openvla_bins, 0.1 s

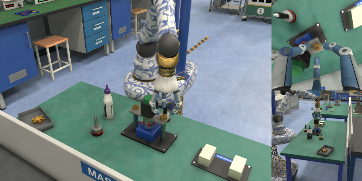R 109 70 982, 1 87 49, -3 49 -87, 44, tips 0 -30 147, 26 15 147, -26 16 147. Base. Camera 715, -1 -86 -50

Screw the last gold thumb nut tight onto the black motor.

132 115 130 120 119 130 80 128 128 128 128 128 128 128 128 128 128 128 128
